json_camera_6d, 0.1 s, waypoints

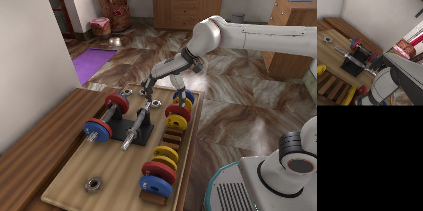R 25 -24 716, 3 76 65, -96 -17 24, 116, tips 31 -3 177, 30 130 178, 6 138 178, -18 139 173, -40 139 150. Base. Camera 596, -4 -76 -65
{"arm": {"position": [0.025, -0.024, 0.716], "rotation": [-0.292, 0.625, -0.724, -0.956, -0.170, 0.239], "gripper": 0.116, "thumb": [0.031, -0.003, 0.177], "index": [0.030, 0.130, 0.178], "middle": [0.006, 0.138, 0.178], "ring": [-0.018, 0.139, 0.173], "little": [-0.040, 0.139, 0.150]}, "base": [0.000, 0.000, 0.000]}

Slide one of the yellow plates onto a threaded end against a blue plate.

{"arm": {"position": [0.058, -0.002, 0.705], "rotation": [-0.263, 0.626, -0.734, -0.964, -0.145, 0.222], "gripper": 0.115, "thumb": [0.031, -0.003, 0.177], "index": [0.030, 0.130, 0.179], "middle": [0.006, 0.138, 0.178], "ring": [-0.018, 0.139, 0.173], "little": [-0.039, 0.140, 0.150]}, "base": [0.000, 0.000, 0.000]}
